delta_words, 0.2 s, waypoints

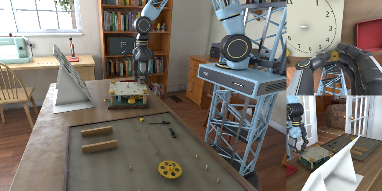R -4 297 973, 0 100 0, -10 0 99, 21, tips 0 -22 175, 30 17 177, 0 22 178, -30 16 177. Base. Camera 396, 1 38 93, 100 -2 0

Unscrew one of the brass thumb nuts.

R right 1 down 1 away 2 ccw 26 close 15t500507498i500500500m500494498r500500500
